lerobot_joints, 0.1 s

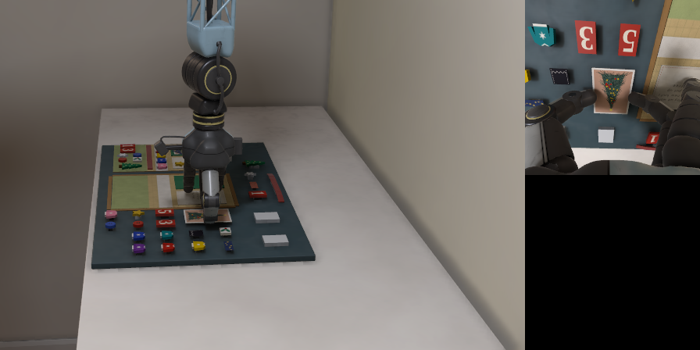R joints -2 77 0 105 -10 -2 -71, 586 23 878, 0 1 -100, 12 99 1, 51, tips 0 -38 162, 30 118 163, 0 36 166, -30 118 162. Torso joints 903. Camera 249 -1532 1542, 26 90 -34, 96 -27 3
{"j1.pos": -2.0, "j2.pos": 76.5, "j3.pos": 0.3, "j4.pos": 105.0, "j5.pos": -9.9, "j6.pos": -1.6, "j7.pos": -71.0, "grip.pos": 33, "thumb_x.pos": 0.0, "thumb_y.pos": -38.0, "thumb_z.pos": 162.4, "index_x.pos": 30.3, "index_y.pos": 118.2, "index_z.pos": 162.5, "middle_x.pos": 0.0, "middle_y.pos": 36.3, "middle_z.pos": 165.7, "ring_x.pos": -30.3, "ring_y.pos": 118.5, "ring_z.pos": 162.3, "t1.pos": 902.5}

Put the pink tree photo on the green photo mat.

{"j1.pos": -2.0, "j2.pos": 76.4, "j3.pos": 0.3, "j4.pos": 105.1, "j5.pos": -9.9, "j6.pos": -1.5, "j7.pos": -70.9, "grip.pos": 31, "thumb_x.pos": 0.0, "thumb_y.pos": -36.9, "thumb_z.pos": 161.9, "index_x.pos": 30.3, "index_y.pos": 112.2, "index_z.pos": 166.5, "middle_x.pos": 0.0, "middle_y.pos": 34.7, "middle_z.pos": 166.2, "ring_x.pos": -30.3, "ring_y.pos": 112.5, "ring_z.pos": 166.3, "t1.pos": 902.4}
